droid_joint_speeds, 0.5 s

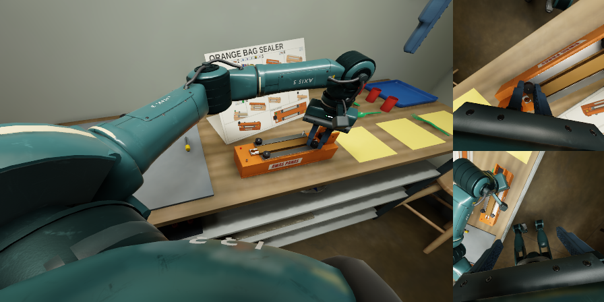R joints 149 14 -119 77 -34 97 -129, 411 -65 384, 0 0 -100, 0 -100 0, 110. L joints 87 11 -82 64 -96 96 -123, 554 40 88, 0 0 -100, -8 100 0, 20. Torso joints 328. Base. Head 34 46. Camera 96 46 437, 57 39 -72, 57 -82 0

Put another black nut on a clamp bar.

[0.00, 0.00, 0.00, 0.00, 0.00, 0.00, 0.00, 0.00, 0.02, -0.01, -0.03, -0.01, 0.02, -0.01, -0.73, 0.86, 0.000, 0.000, 0.000, 0.000, 0.00, 0.00]
